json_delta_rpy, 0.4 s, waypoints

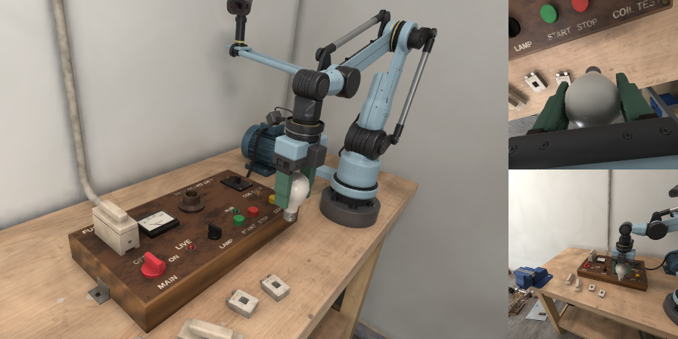R 291 -23 1037, 0 0 -100, -99 11 0, 60. Camera 784 238 1340, -73 -54 -42, -62 78 9

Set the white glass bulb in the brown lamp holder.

{"arm": {"position": {"x": 25.9, "y": -84.3, "z": 33.5}, "rotation": {"roll": -0.1, "pitch": 0.0, "yaw": 17.7}, "grip": 0.62}}
